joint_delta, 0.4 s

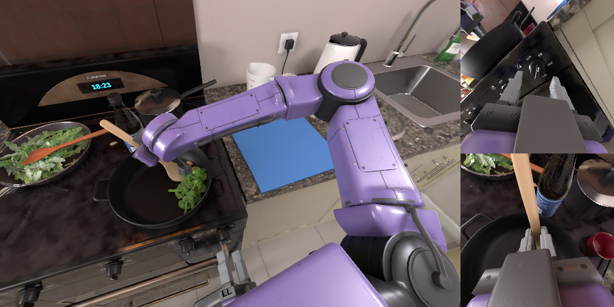R joints 110 29 74 112 -102 -66 72, 549 21 1032, 66 31 -69, 60 -76 24, 16. L joints -12 12 94 105 106 -90 65, 238 -90 848, 99 -17 0, -11 -63 -77, 56. Torso joints 734. Base. Head -26 50. Camera 120 -33 1446, 58 -28 -77, -44 -90 0

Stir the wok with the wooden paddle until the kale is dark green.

R536441538543576427566484 L500500500501500500499500 B500500500 E500500
